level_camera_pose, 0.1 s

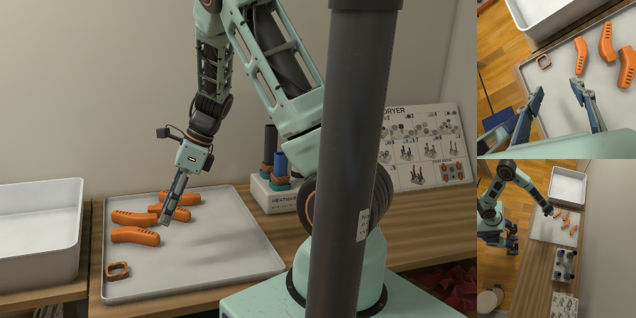R -162 464 877, -40 91 -11, -9 8 99, 66. Base. Camera 608, 0 35 94, 100 -1 0
R459616469460591489491508599066 B500500500

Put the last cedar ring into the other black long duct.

R448619464457589486480505598066
